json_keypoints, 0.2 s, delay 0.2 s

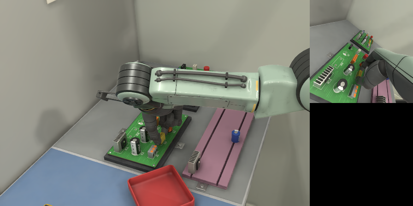R 563 59 45, 0 0 -100, 3 -100 0, 9, tips 20 37 148, 21 77 150, 8 54 76, -14 52 68. Base. Camera 217 639 603, 43 -71 -56, -87 -48 -7
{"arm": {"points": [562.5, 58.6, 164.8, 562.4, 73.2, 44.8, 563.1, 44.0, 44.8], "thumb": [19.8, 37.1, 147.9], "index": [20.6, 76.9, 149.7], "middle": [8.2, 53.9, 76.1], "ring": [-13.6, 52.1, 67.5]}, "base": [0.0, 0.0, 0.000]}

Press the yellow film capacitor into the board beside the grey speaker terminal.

{"arm": {"points": [561.1, 58.2, 155.2, 560.7, 68.3, 35.2, 561.3, 48.3, 35.2], "thumb": [21.6, 55.1, 142.2], "index": [23.7, 57.8, 143.8], "middle": [8.2, 54.1, 76.3], "ring": [-13.6, 52.1, 67.6]}}
